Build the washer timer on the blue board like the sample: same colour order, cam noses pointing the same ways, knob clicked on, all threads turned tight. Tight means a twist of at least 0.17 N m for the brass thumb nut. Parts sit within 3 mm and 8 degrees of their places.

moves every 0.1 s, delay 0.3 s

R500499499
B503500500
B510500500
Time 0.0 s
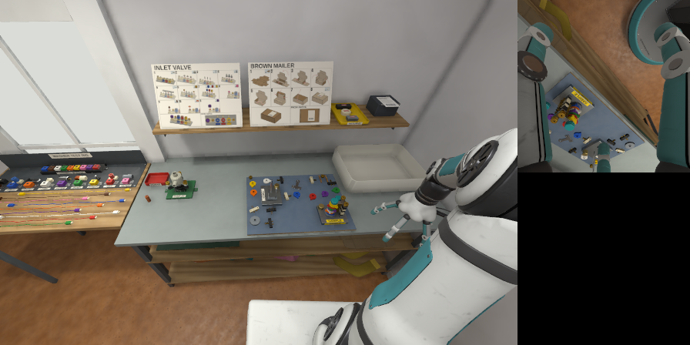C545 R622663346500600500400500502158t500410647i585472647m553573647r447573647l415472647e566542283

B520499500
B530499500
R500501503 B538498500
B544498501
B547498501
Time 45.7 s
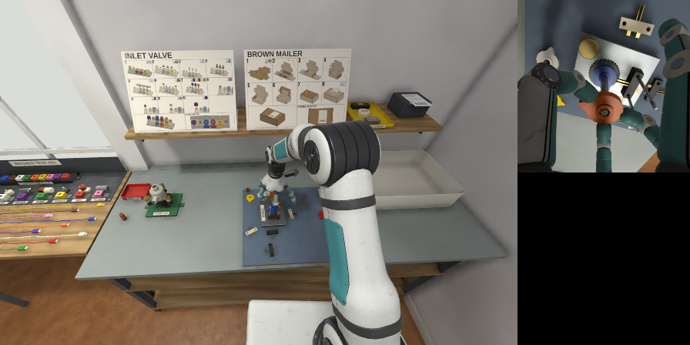C545 R514688395500600501447501415036t500476632i589471645m516522632r485521632l411471645e532559317

R501524499
R501521499
R501516499
R501507498
R501501498
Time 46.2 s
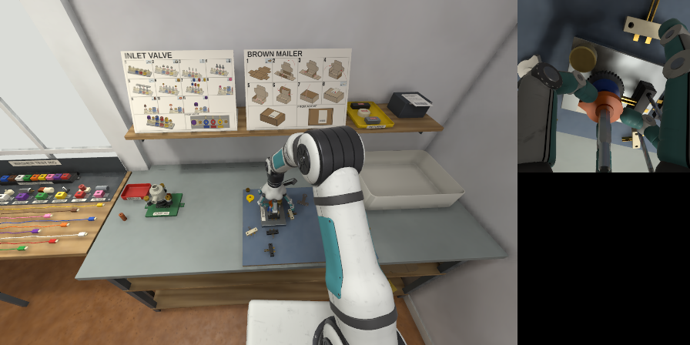C545 R514701394500600500447500415036t500476632i589471645m516522632r485521632l411471645e530566323

hold
R501499499
Rm498497498r502499499
Rt500501500m499499500r501499500
R501498499t500499500m500501500r499500500
Rr499500500
R501496499t500499500m501501500r499501500
R501486499t500499500
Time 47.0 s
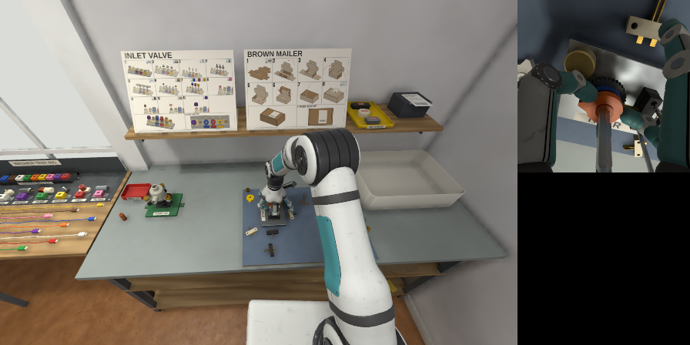C545 R514705394500600501447500415036t500475633i589471645m516522632r485522632l411471645e530568325

R501473499t500497500m502502500r499502500
R501457499t500496500i506498497l494498497
R503448500500502500500i513496492m501500500l486495492
R512453503500513500500i515495491l484495491
R523466507499526500500i515495490l485495490
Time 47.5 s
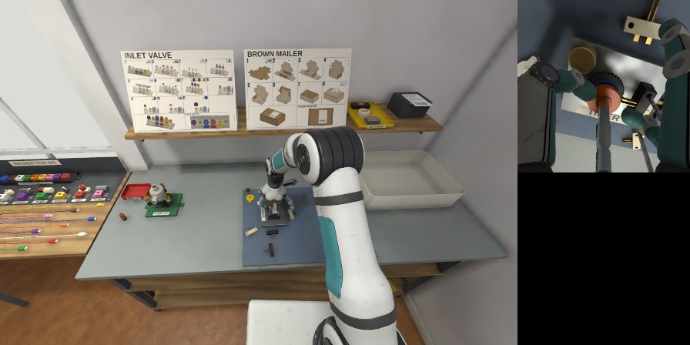C545 R514699394500600501447501415040t500473633i589471645m517524633r483523633l411471645e530565322

R531479511499535501500i512496491l489497491
R534488513500539500500i508497493l494498495
R534493512500541500500l496499496
R533495511500541500500i503499497
R532496510500542500500l496499496
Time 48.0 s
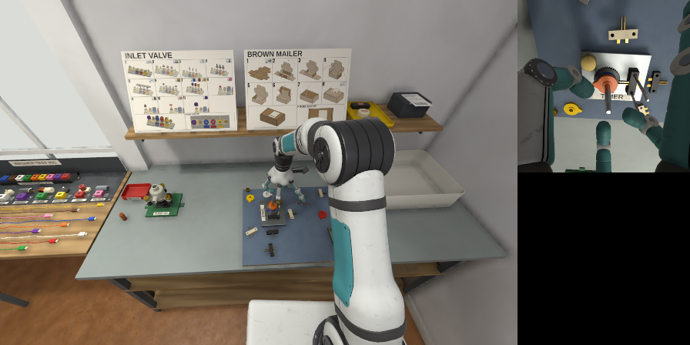C545 R522678398500600500422500438044t500470633i609465633m518524633r482524633l392465633e536557315

R531497510500543500500l498499498
R530499509500544500500i503499497
R529499509500544500500
R529499509500544500500l496499496
R528500509500545500500
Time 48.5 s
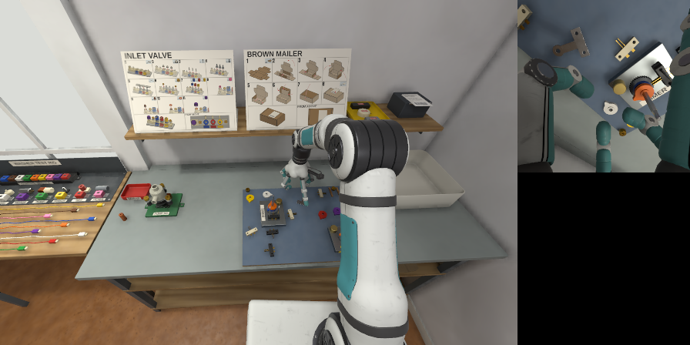C545 R539676404500600500401500511044t500470633i611464631m518524633r482524633l391465632e543559318

R528500510500545500500
R528501509500545500500
R528503509500545499500
R528503509500545499500
R527505509500544500500
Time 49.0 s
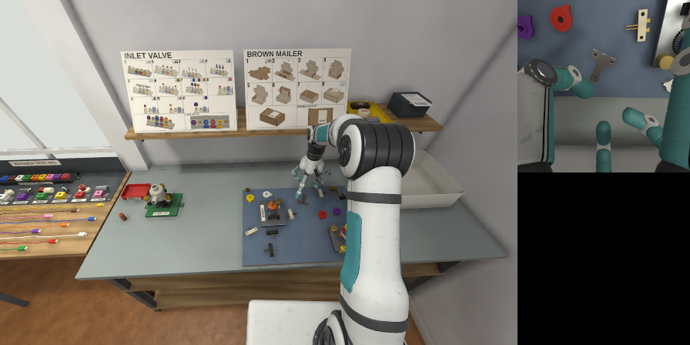C545 R554676410500600500442500581044t500470633i611464631m518524633r482524633l390465632e549562321

R527507509500544500500
R527511508500544500500
R525515508501544500500
R521520507501544500500
R517524505500543500500
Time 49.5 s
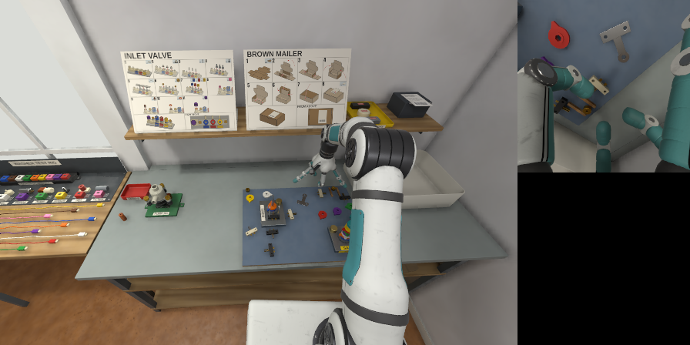C545 R569679415500600499522501598044t500470633i611464631m518524633r482524633l390465632e555568326

R511530503500542499500
R504534501500540499500
R500535501501537500500
R500533503501533500500
R500526506500525500500
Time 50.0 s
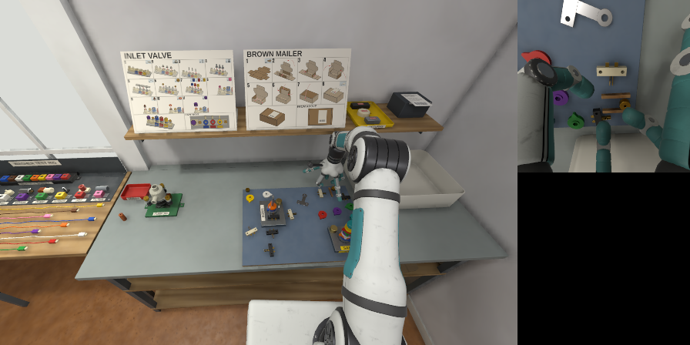C545 R579691419500600499586500551044t500470633i611464631m518524633r482524633l390465632e560578332

R500516507500516500500
R500507504501507500500
R500501501501502500500
hold
hold
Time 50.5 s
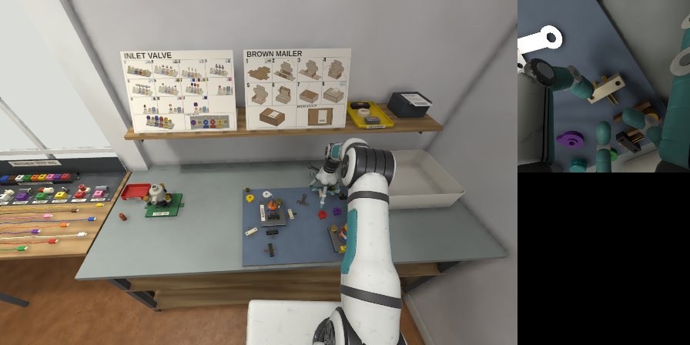C545 R579707422500600499600500499044t500470633i611464631m518524633r482524633l390465632e561590338

R499506498500501499500t500503499i502499498m499499500r501499500l497499497
R499513498500503499500i501499499
R499515499t500504498i499500500m498498499r502498499l498499498
R501512499t500502500i501500499m498498500r501498500l497499497
R501507498t500502499i501500499m499499499r501499499
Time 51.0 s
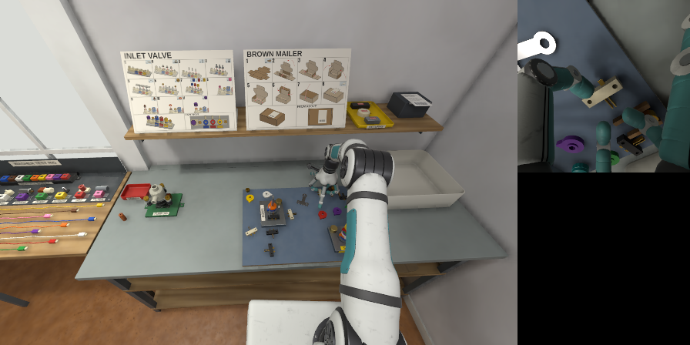C545 R579709422500600500600500498043t500470633i611464631m518524633r482524633l390465632e561590338

Rt500500501m499500500r500499500
Rm500500501l496499496
Rm500500501r500500501
Rt500501500m500499500l497499497
Rt500505500m497496500r503497500
R500499499t500508500m495493500r505494500
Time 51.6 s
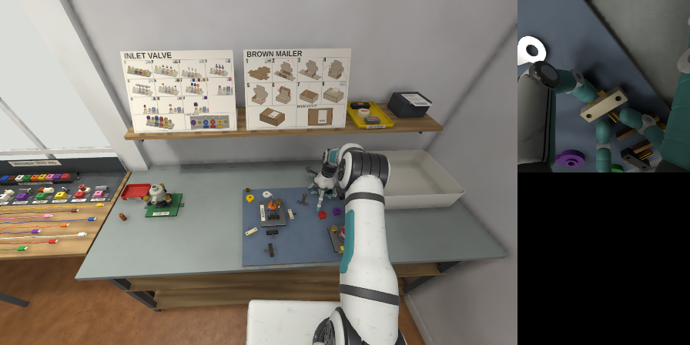C545 R579714422501600500600499496038t500474633i612463629m516522633r484522632l390465632e561593339

Rt500510500m494491500r507491500
Rt500510500m493491500r507490500
Rt500501499m498498499r501498499
Rt500501498i496501504m498498497r501499497l500500499
Rt500502496i494502505m498497495r502498495l503501503
R500498499i494502505m498498497r502498497l506502505
